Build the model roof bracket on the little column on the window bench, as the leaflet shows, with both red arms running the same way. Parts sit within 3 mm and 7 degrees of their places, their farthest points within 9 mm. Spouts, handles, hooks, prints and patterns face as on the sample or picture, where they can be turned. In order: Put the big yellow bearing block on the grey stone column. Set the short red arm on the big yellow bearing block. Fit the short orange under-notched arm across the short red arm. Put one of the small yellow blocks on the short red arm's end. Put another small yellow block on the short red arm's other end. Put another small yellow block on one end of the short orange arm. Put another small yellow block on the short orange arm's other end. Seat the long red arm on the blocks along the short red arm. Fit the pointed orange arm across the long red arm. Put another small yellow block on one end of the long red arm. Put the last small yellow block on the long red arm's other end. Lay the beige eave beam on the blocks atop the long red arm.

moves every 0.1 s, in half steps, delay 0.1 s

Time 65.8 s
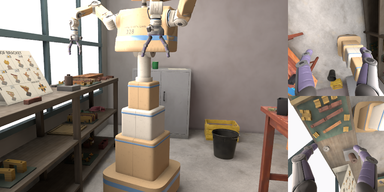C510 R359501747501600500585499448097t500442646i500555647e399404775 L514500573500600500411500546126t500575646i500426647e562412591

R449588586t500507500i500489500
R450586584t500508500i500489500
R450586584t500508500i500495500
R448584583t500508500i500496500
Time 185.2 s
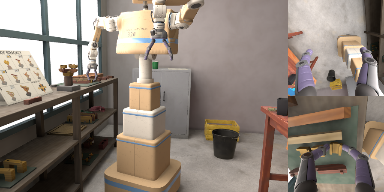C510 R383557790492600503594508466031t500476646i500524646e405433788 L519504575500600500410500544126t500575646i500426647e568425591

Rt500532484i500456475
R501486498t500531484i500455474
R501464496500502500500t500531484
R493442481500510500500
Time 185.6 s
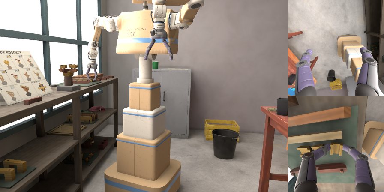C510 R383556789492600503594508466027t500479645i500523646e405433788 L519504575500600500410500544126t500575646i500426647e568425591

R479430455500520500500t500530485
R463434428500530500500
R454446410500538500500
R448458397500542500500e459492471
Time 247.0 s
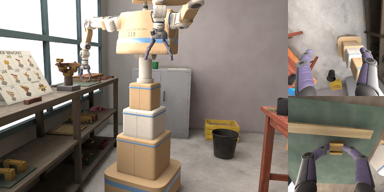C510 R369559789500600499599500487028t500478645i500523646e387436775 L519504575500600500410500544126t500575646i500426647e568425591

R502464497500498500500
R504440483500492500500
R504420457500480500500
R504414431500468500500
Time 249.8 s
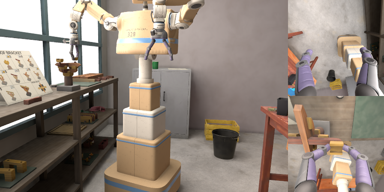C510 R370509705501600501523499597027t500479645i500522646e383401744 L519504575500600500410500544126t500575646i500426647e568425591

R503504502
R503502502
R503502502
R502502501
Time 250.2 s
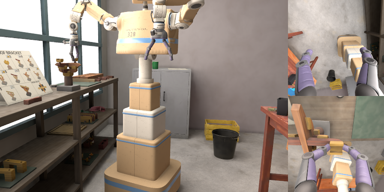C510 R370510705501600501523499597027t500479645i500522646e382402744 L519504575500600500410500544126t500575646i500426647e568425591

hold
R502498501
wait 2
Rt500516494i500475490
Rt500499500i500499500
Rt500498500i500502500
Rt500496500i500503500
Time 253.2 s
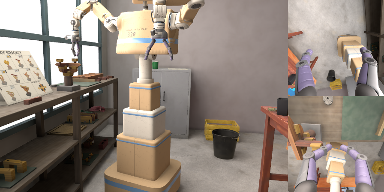C510 R367503727501600500522500598021t500481645i500518645e394400762 L519504576500600500410500544126t500575646i500426647e568425591

R487562618502498501500i500501500
R489560617501498503500
R486560620
R487558616502498501500
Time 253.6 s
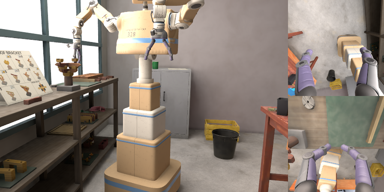C510 R364517750501600500520500598026t500478646i500521646e397406770 L519504575500600500410500544126t500575646i500426647e568425591

R487560616
R486560613502498501500
R487560616
R488558614501498503500
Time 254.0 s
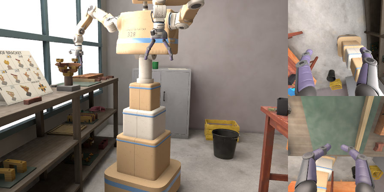C510 R360530774501600500519500598026t500478646i500521646e394414774 L519504575500600500410500544126t500575646i500426647e568425591

R488558609
R489556598502498501500
R492550571
R495540544
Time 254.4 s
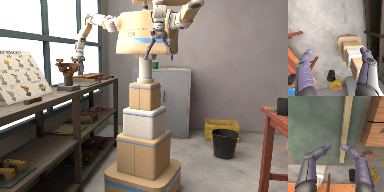C510 R357543797501600499517501598026t500478646i500521646e390429777 L519504575500600500410500544126t500575646i500426647e568425591

R499522521
hold
hold
hold
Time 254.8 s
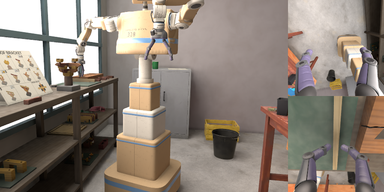C510 R356549803500600500517500599026t500478646i500521646e389436777 L519504575500600500410500544126t500575646i500426647e568425591

R503508502
R501518503e505526508
R499528502e519542522
R501530503e527552525 Le500498500
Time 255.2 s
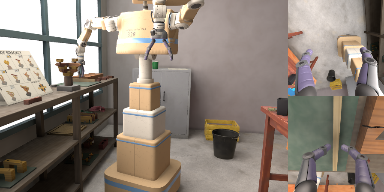C510 R356551803500600500517500599026t500478646i500521646e389438778 L519504575500600500410500544126t500575646i500426647e568425591

R504528501e521552516
R506520499e515542510
R503508499
R503502499
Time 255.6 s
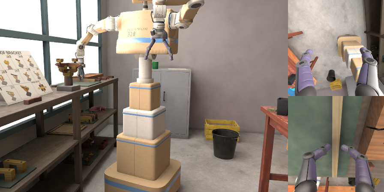C510 R356557803500600500517500598026t500478646i500521646e394448782 L519504575500600500410500544126t500575646i500426647e568424591

hold
hold
Rt500506500i500495501
Rt500504499i500497499
Rt500514495i500481493
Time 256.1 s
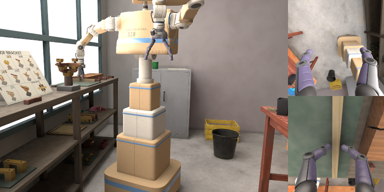C510 R356557803500600500517500598022t500481646i500519647e394449782 L519504575500600500410500544126t500575646i500426647e568425591

Rt500505500i500495500
Rt500501500i500498500
Rt500513494i500481491
Rt500525486i500464478
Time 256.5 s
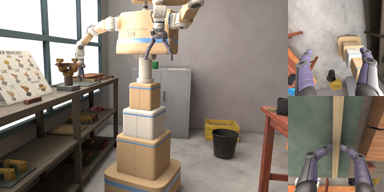C510 R356557803500600500517500598016t500484646i500516646e394449782 L519504575500600500410500544126t500575646i500426647e568425591

Rt500529483i500459473
R501492498
R502476497t500528484i500459473
R500456493499504502500
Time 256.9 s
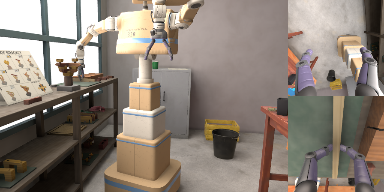C510 R356557803500600500517500598012t500486644i500515645e394449782 L519504575500600500410500544126t500575646i500426647e568425591

R494436472499510502500
R485424450497518501500
R479430434498524499500
R475444429497528501500
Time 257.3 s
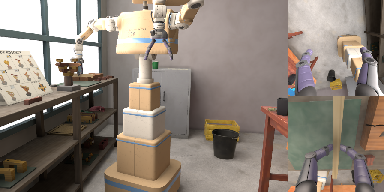C510 R354544796499600500526501596012t500486644i500515645e396439783 L519504575500600500410500544126t500575646i500426647e568425591

R480460439497524501500e496486495
R488472456497516501500e498500499
R494484477497508501500e497502498
hold
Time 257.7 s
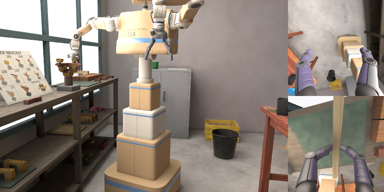C510 R349537784499600499540502592012t500486645i500514645e396434783 L519504575500600500410500544126t500575646i500426647e568425591

R503496499
R503496499500500500500
hold
R501494498500502500500
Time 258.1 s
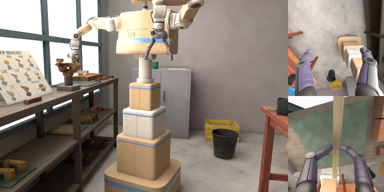C510 R349536783499600498541502591012t500486644i500514645e396434782 L519504575500600500410500544126t500575646i500426647e568425591

R496486481500508500500
R488478459499514502500
R480466432497524501500
R473456413497530501500
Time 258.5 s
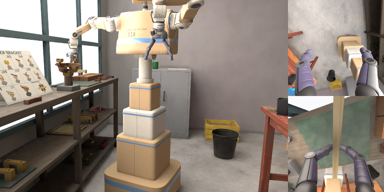C510 R347534778498600498547502588012t500486644i500515645e395434782 L519504575500600500410500544126t500575646i500426647e568425591

R468450398497536501500e469504475
R466448392496538502500
R463446392498538503500e458492458
R467446393499540502500e452476445
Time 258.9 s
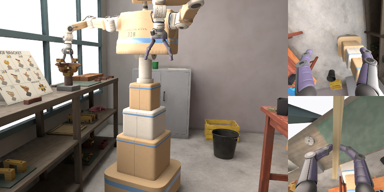C510 R338522754496600497571505571012t500486644i500514645e387433775 L519504575500600500410500544126t500575646i500426647e568425591

R480446387497542501500e458472447
R495446387496542502500e467476452
R517446387498542503500e473476456
R538450391498540503500e480474461
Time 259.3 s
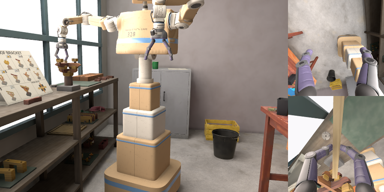C510 R336513733494600497586506550012t500486644i500514645e381428767 L519504575500600500410500544126t500575646i500426647e568425591

R554450392496540502500e484466459
R562452397496540502500e485466454
R564452401498540503500e485458442
R563452400498540503500e491434425
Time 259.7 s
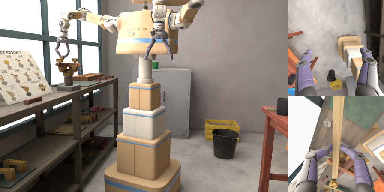C510 R347504711491600499597509523012t500486644i500514645e378422759 L519504575500600500410500544126t500575646i500426647e568425591

R564452398496540502500e502416408
R566456395496540502500e509420398
R563470403496540502500
R556488415497540501500
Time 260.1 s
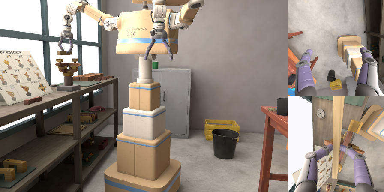C510 R359496690488599501599512495012t500486644i500514645e378407741 L519504575500600500410500544126t500575646i500426647e568425591

R534516451497528501500
R512532482497516501500
R501524498
hold
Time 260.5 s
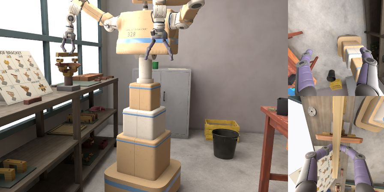C510 R365500681488599503597513477012t500486644i500514645e377404727 L519504575500600500410500544126t500575646i500426647e568425591

R502498501
hold
hold
R503502502
